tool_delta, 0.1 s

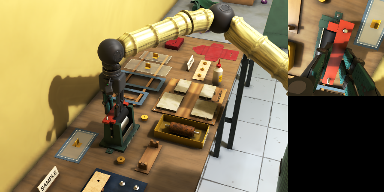R -109 800 1058, 0 100 -1, -93 0 37, 25. Camera 931, 0 58 82, 100 0 0

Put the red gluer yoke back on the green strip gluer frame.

R501500500500500500516
